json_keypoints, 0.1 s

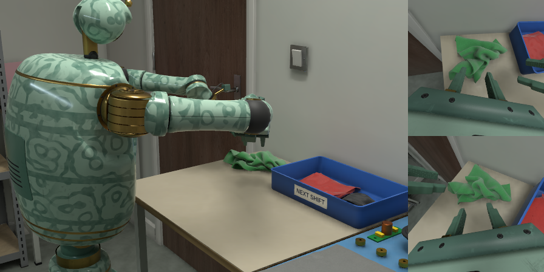R 644 18 935, 48 50 -72, 71 -71 -2, 48. L 652 151 943, 58 -22 -78, -35 -94 0, 44. Base. Camera -468 -1414 1491, 52 81 -28, 84 -54 -2
{"right": {"points": [586.4, -41.9, 1021.8, 619.9, 41.9, 935.7, 667.8, -6.1, 934.3]}, "left": {"points": [581.8, 177.4, 1037.2, 640.5, 121.2, 943.3, 662.7, 181.4, 943.0]}, "base": [0.0, 0.0, 0.000]}

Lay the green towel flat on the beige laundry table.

{"right": {"points": [586.3, -42.8, 1021.8, 619.8, 41.1, 935.9, 667.7, -6.9, 934.5]}, "left": {"points": [581.8, 176.2, 1037.6, 640.5, 120.3, 943.5, 662.5, 180.5, 943.3]}, "base": [-3.1, 39.1, -0.001]}
